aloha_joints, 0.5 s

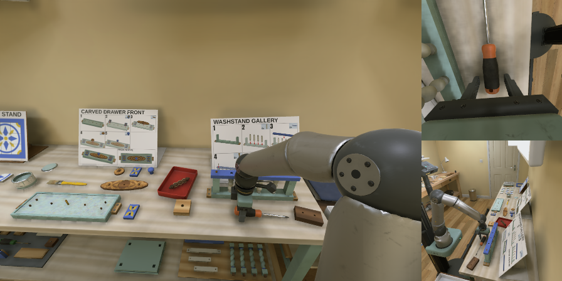R joints 25 15 37 121 -13 47 113, 443 53 16, 0 0 -100, -100 6 0, 55. Torso joints 408. Camera 23 154 583, 86 3 -52, 4 -100 0
[0.436, 0.270, 0.641, 2.112, -0.222, 0.825, 1.976, 0.50, 0.408]

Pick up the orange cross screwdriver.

[0.432, 0.272, 0.639, 2.113, -0.224, 0.822, 1.979, 0.00, 0.408]
